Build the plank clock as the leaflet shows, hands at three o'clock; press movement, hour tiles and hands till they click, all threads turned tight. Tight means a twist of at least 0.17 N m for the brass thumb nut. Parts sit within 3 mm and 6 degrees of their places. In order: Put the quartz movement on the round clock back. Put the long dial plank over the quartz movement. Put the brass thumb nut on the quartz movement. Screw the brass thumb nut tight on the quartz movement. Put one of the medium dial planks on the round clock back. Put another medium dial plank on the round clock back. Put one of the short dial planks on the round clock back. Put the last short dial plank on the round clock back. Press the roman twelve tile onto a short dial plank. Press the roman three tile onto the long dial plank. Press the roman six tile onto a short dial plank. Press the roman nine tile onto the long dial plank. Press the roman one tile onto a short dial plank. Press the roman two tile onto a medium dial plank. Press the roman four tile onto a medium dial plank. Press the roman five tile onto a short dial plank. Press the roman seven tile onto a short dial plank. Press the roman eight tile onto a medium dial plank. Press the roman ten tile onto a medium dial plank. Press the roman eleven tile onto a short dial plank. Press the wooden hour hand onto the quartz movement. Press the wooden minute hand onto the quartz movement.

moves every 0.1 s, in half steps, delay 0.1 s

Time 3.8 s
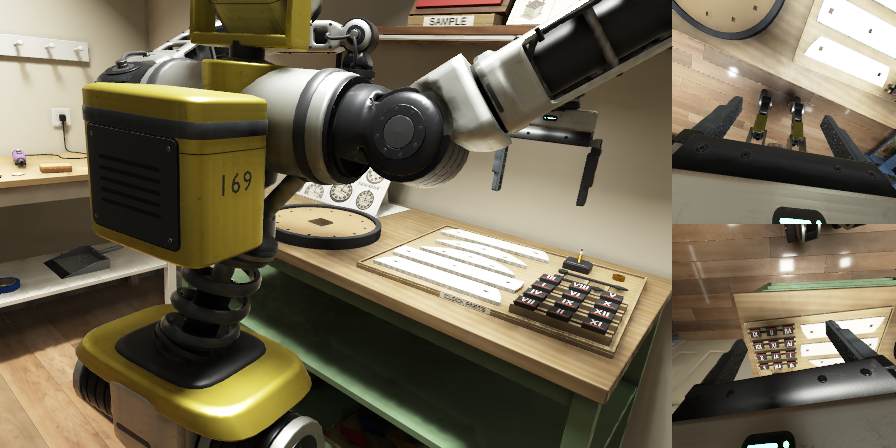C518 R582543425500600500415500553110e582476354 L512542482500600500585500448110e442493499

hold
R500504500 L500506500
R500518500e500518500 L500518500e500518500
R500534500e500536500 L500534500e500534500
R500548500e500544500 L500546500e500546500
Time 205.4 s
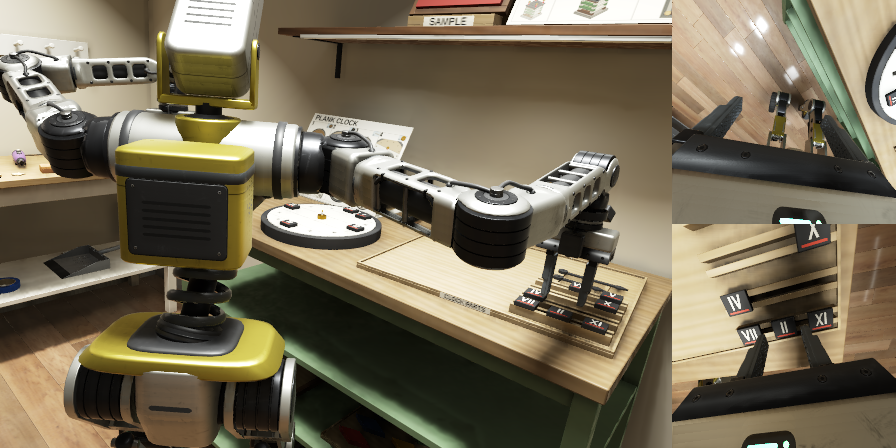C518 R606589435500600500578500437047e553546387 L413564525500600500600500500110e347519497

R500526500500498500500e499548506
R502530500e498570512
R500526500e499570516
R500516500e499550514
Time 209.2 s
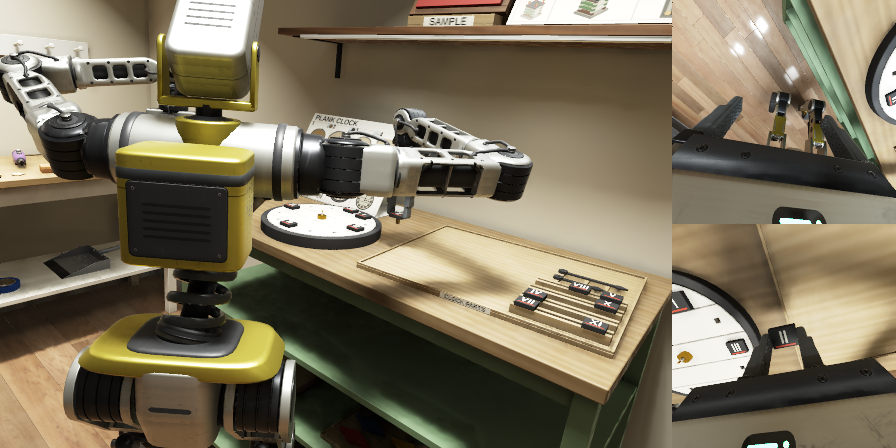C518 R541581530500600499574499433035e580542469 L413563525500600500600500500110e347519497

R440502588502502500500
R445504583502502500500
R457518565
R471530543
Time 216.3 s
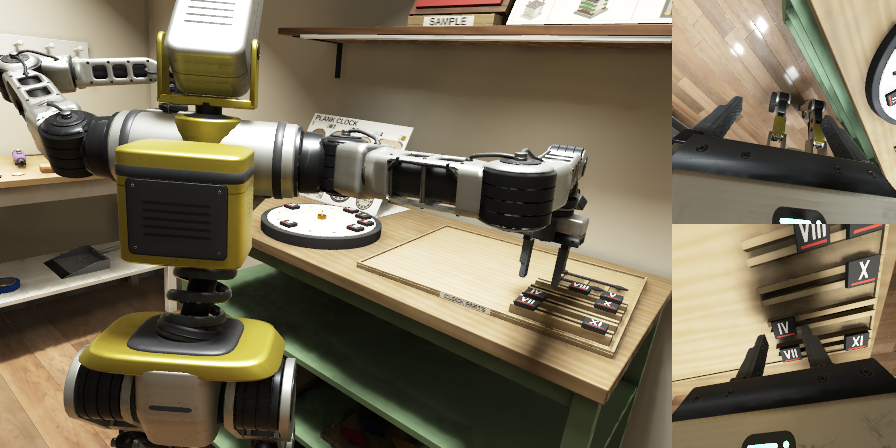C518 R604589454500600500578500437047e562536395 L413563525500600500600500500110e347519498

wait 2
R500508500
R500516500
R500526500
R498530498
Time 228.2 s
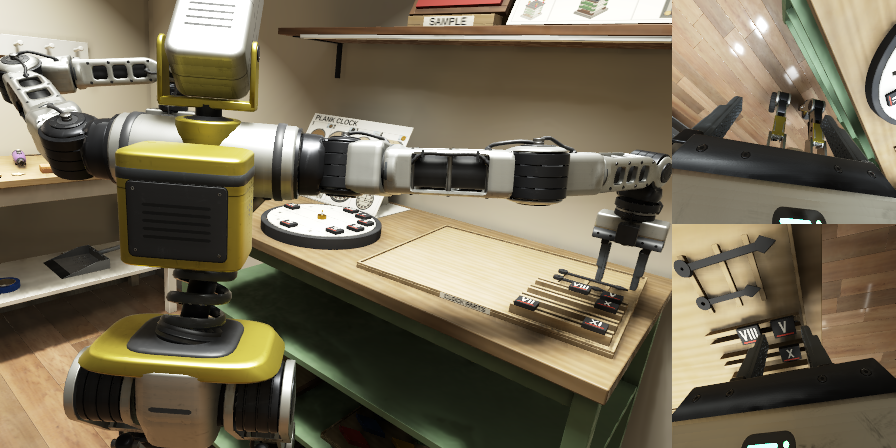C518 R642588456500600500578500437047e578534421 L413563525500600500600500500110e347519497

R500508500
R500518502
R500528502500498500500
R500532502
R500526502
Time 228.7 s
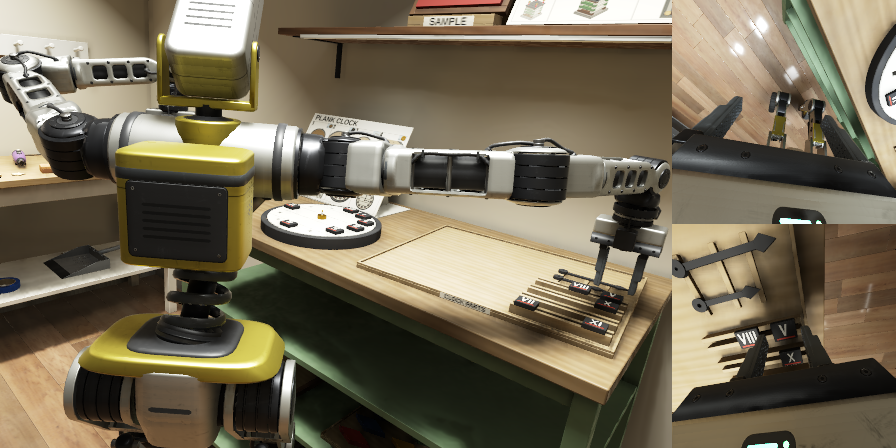C518 R641593456500600500578500438047e578535421 L413563525500600500600500500110e347519497

R500516502
hold
R500502500
R500500500500500500460
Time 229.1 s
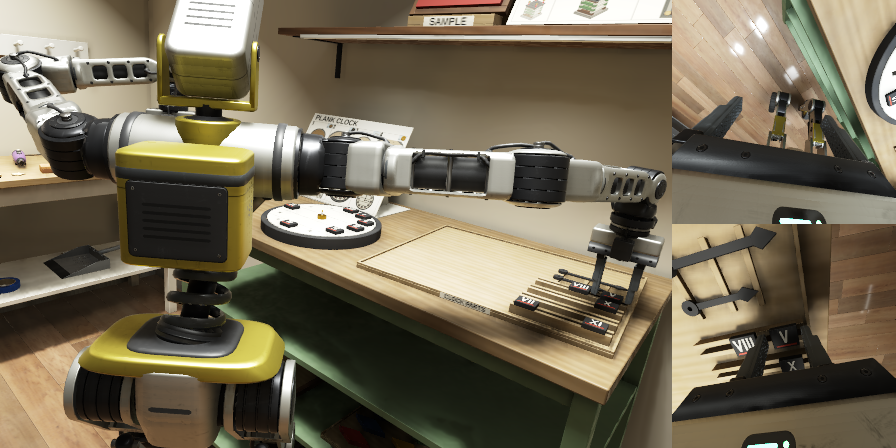C518 R641596457500600500578500438047e579535421 L413563525500600500600500500110e347519497

R500500500500500500460
R500500500500500500465
hold
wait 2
R500486500
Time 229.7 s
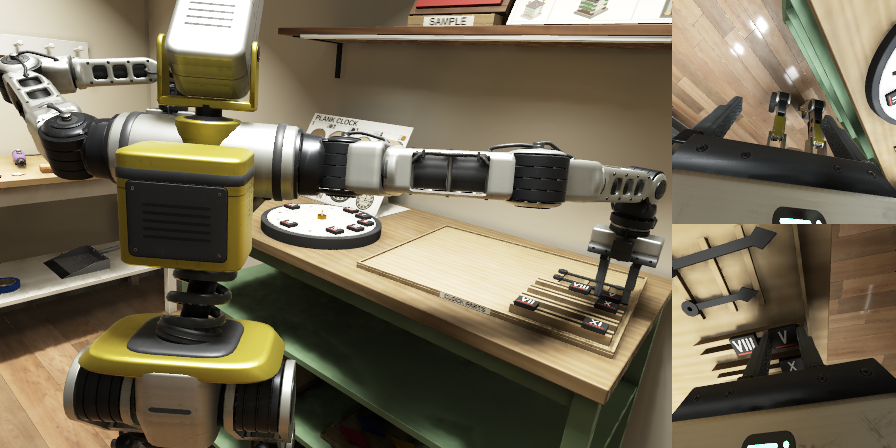C518 R641596457500600500579500438035e579535421 L413563525500600500600500500110e347519497

R498468500
R489444504
R475430511e494486487
R446444526e487488471
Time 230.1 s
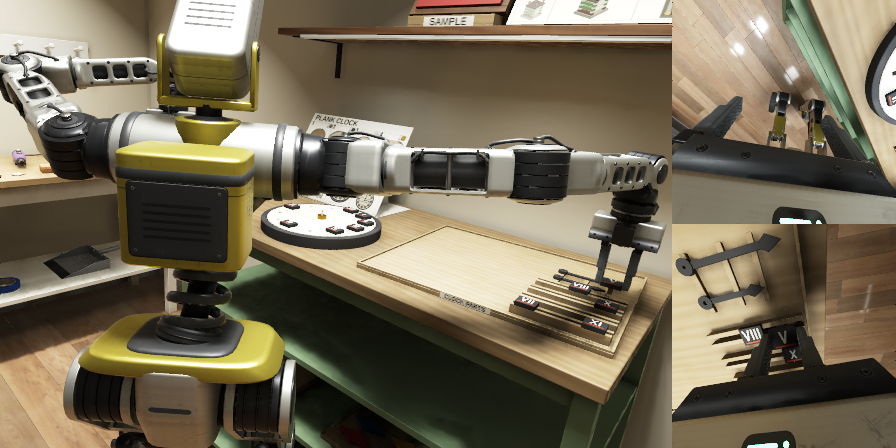C518 R639585458500600500578500438035e578533420 L413563525500600500600500500110e347519497

R417470541500502500500e481490460
R401490546e480492459
R397498547500502502500e485498471
R397500549
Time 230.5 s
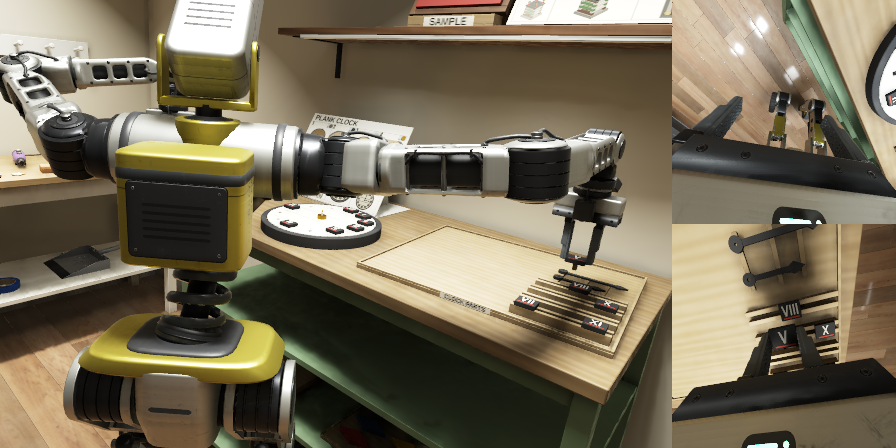C518 R617581468501600500578499437035e573531411 L413563525500600500600500500110e347519497

R397502549500502502500
R397502549
R399502549502502502500
R399502549502502502500e506506509
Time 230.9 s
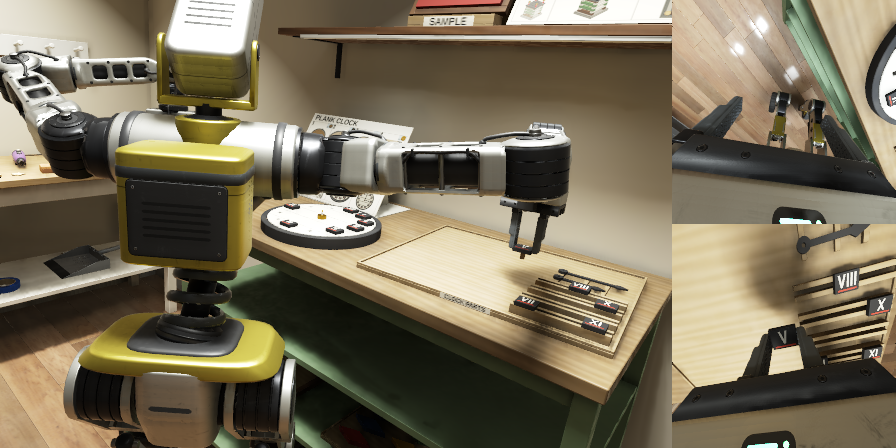C518 R598581477501600500577499436035e572530410 L413563525500600500600500500110e347519497

R397502549
R397500549500502502500
R399500547
R399502549
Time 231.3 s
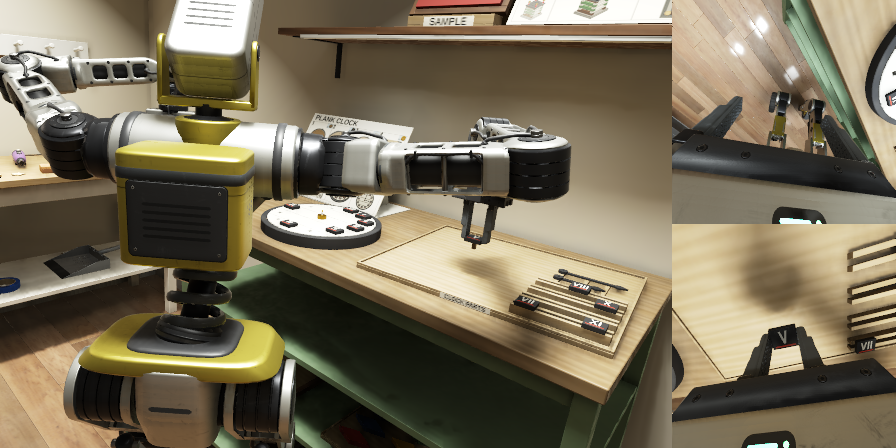C518 R576581487501600500576499435035e575530415 L413563525500600500600500500110e347519497

R399502549502502502500e527516560
R399500547e526520573
R399500547e526522587
R399502547500502502500e522528604
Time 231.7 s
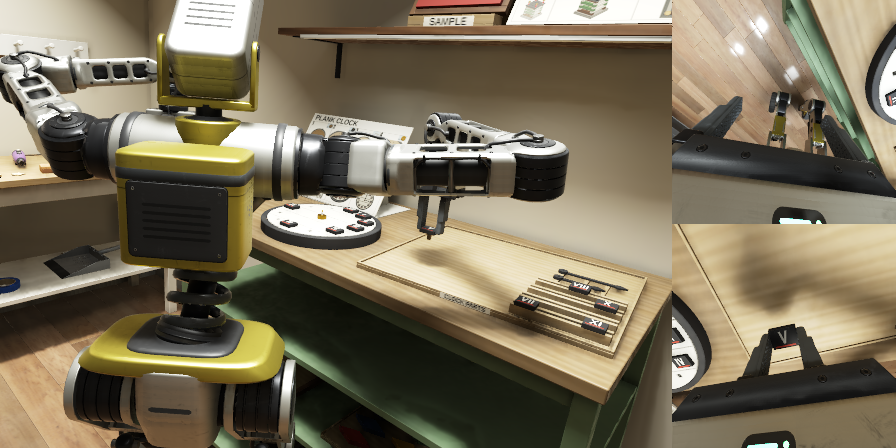C518 R554581497500600500576500434035e581534431 L413563525500600500600500500110e347519497

R401500548
R399500547500502500500
R399500547500502500500
R399500547e477536636
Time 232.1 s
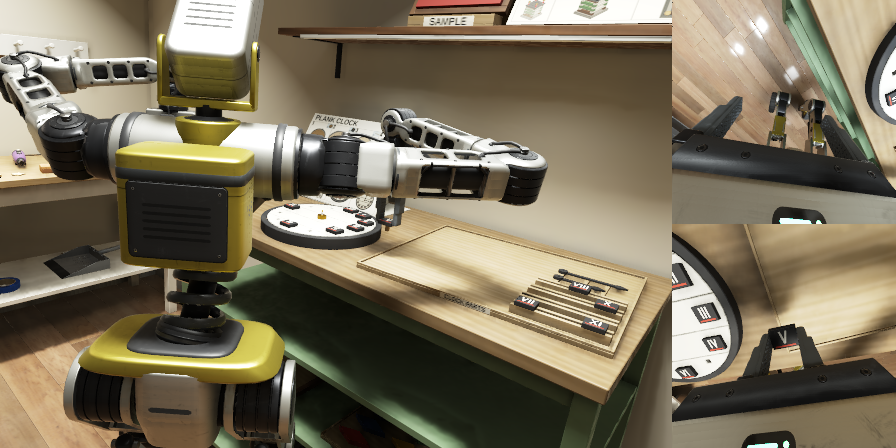C518 R532581508501600500575499433035e582543458 L413563525500600500600500500110e347519497

R399500547500502502500e461530633
R399500547e451520625
R399502549502502500500e443502615
R401500548502502500500e437482602
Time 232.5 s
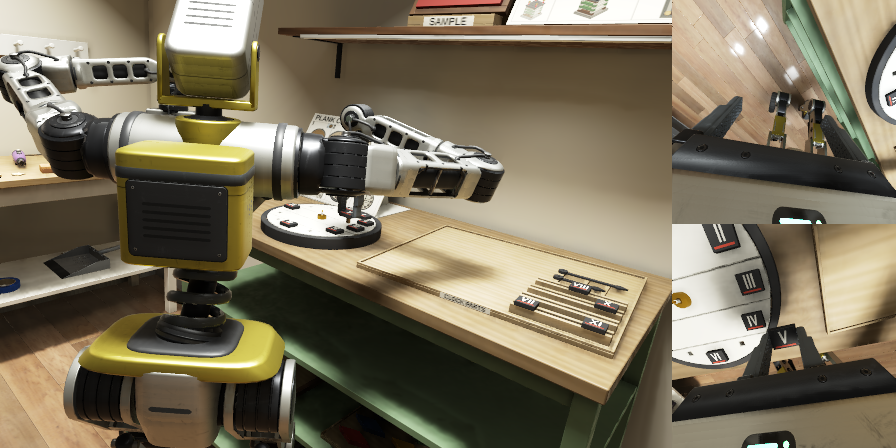C518 R508581519501600500574500432035e572546486 L413564525500600500600500500110e347519497

R408502543e436486587
R428518533500502502500e447496561
R451534523e466512536
R475532513
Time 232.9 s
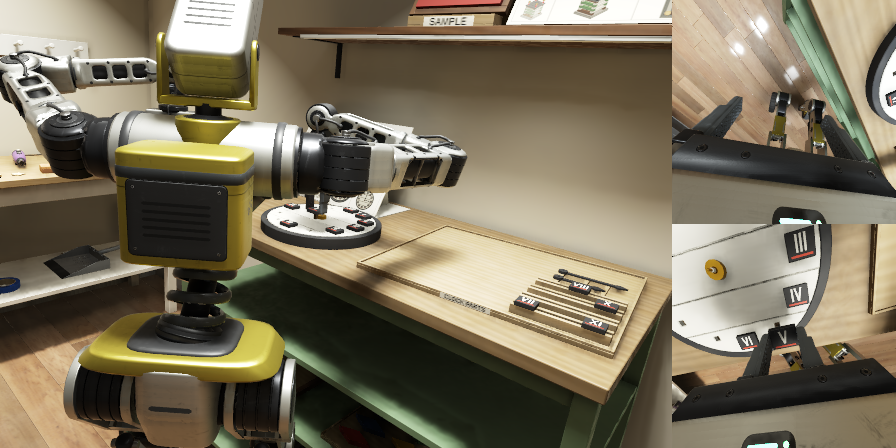C518 R495585525500600499573499431035e560545500 L413563525500600500600500500110e347519497

R491524504
hold
R500504498
hold
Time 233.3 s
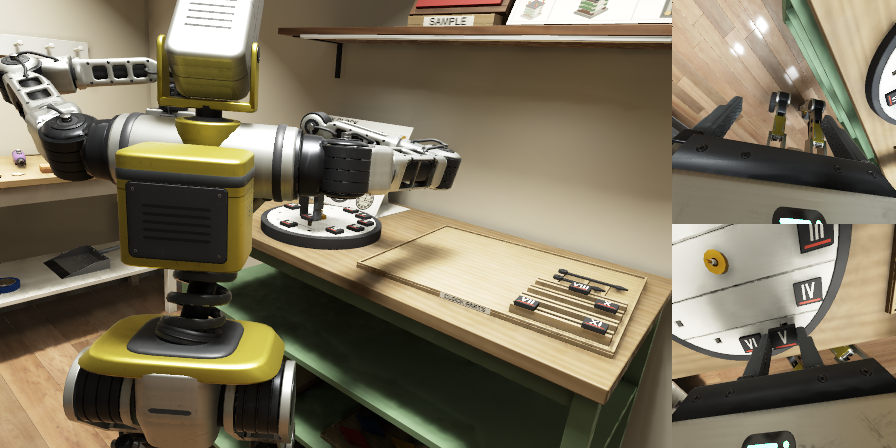C518 R494588526500600500573500431035e560547501 L413563525500600500600500500110e347519497

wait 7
R502510502
R502520502
R502528502
R500528500
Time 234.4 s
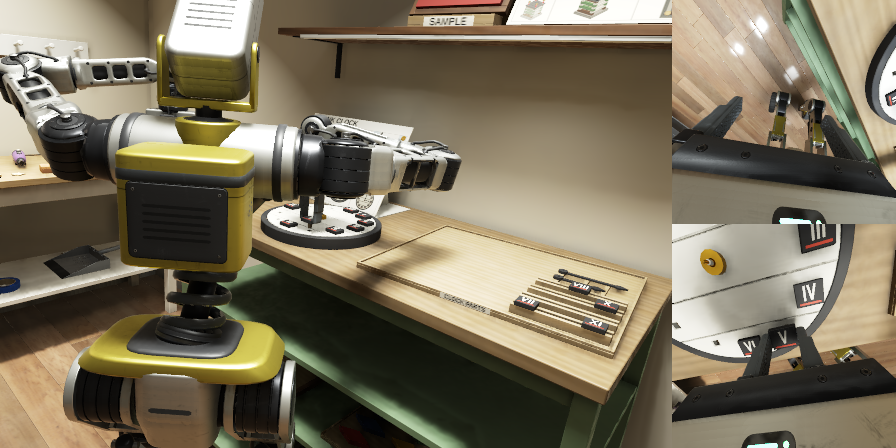C518 R494591526500600500573500431035e560549500 L413563525500600500600500500110e347519497

R500530500
R500530500
R502532500
R502538500
